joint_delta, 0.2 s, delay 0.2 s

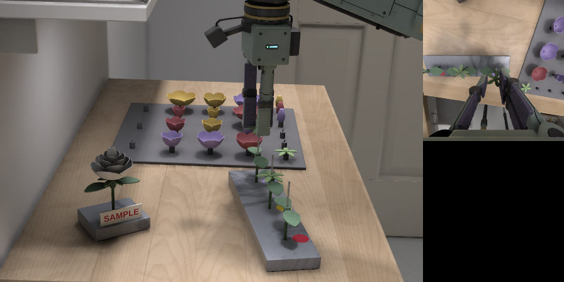R joints -78 109 70 105 66 103 -43, 635 158 973, 0 0 -100, 17 -99 0, 24. Torso joints 575. Base. Camera 702 1134 1327, 0 -93 -37, -100 -1 3

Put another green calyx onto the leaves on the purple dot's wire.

R497492508511508491497499 B500500500
